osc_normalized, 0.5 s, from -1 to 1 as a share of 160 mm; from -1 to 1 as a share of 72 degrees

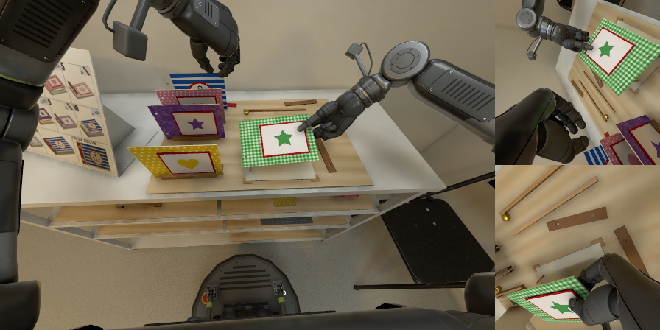R 459 -166 968, -30 92 -24, 26 -17 -95, 0, tips 14 40 123, 22 53 126, 5 54 125, -10 42 56, -22 42 51. L 517 42 1095, 55 16 -82, -4 99 16, 9, tips 15 -35 124, 21 -59 126, 4 -59 125, -12 -60 122, -28 -62 109. Base. Head -3 47. Camera 142 -6 1270, 57 -4 -82, -5 -100 1

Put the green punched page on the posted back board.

[-0.013, -0.070, -0.130, -0.036, 0.178, -0.017, 1.00, 0.000, 0.000, 0.000, 0.000, 0.000, 0.000, 0.000, 0.000, 0.000, 0.000, 0.000, 0.000, 0.000, 0.000, 0.000, 0.000, 0.000, 0.000, 0.000, 0.000, 0.000, 0.80, 0.000, 0.000, 0.000, 0.000, 0.000, 0.000, 0.000, 0.000, 0.000, 0.000, 0.000, 0.000, 0.000, 0.000, 0.000, 0.000, 0.000, 0.000, 0.000, 0.000]
